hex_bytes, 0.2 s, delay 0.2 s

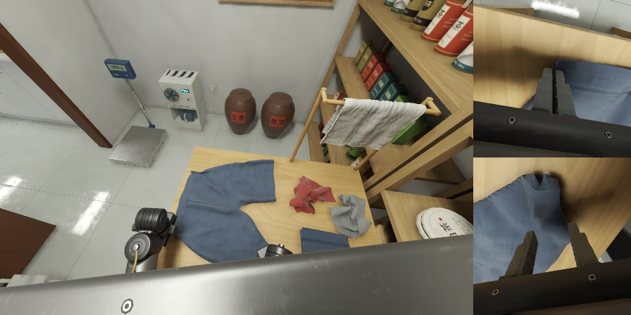R 105 731 39, -1 100 1, 41 1 -91, 41. L -267 769 160, 1 100 0, 18 0 98, 3. Base. Head -6 54. Camera 1600, 0 81 58, 100 0 0

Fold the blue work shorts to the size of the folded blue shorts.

7F67FD85B8008008009F9800800800800800800FFF800800800800800
